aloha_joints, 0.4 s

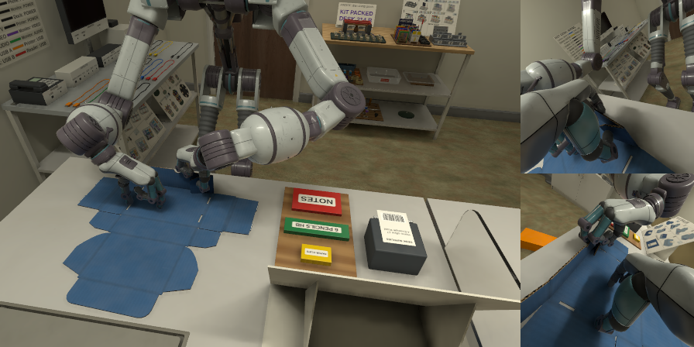R joints 57 17 -23 92 60 -94 -56, 698 -60 22, 0 0 -100, 2 100 0, 48, tips 20 10 153, 22 101 154, 9 54 91. L joints 76 37 -60 93 106 -83 -80, 604 53 44, -10 -17 -98, 56 80 -20, 26, tips 23 -26 132, 25 -91 135, 8 -55 93. Torso joints 433. Base. Camera 1353 363 681, -79 -11 -61, -16 99 3
[1.333, 0.641, -1.055, 1.622, 1.845, -1.444, -1.396, 0.22, 0.023, -0.026, 0.132, 0.025, -0.091, 0.135, 0.008, -0.055, 0.093, 1.000, 0.291, -0.397, 1.610, 1.051, -1.640, -0.979, 0.40, 0.020, 0.010, 0.153, 0.022, 0.101, 0.154, 0.009, 0.054, 0.091, 0.433, 0.000, 0.000, 0.000]

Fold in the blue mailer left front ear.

[1.346, 0.752, -1.011, 1.629, 1.917, -1.466, -1.412, 0.21, 0.024, -0.026, 0.133, 0.024, -0.090, 0.136, 0.009, -0.055, 0.093, 0.986, 0.289, -0.399, 1.584, 1.048, -1.620, -1.002, 0.42, 0.021, 0.010, 0.154, 0.022, 0.105, 0.155, 0.009, 0.054, 0.090, 0.432, 0.000, 0.000, 0.000]
